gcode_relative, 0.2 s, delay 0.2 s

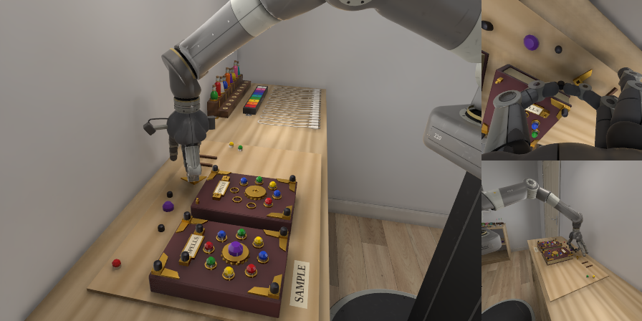R 642 -282 62, 0 0 -100, 5 -100 0, 7, tips 0 -17 158, 30 107 170, 0 13 160, -30 107 170. Base. Camera 707 467 502, -22 -85 -47, -97 24 3

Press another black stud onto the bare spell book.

G91 G1 X-31.7 Y11.4 Z7.9 A-0.2 B0.0 C-3.3 S0.0
M100 (index) 0.0 -1.1 0.4
M100 (ring) 0.0 -3.1 1.2
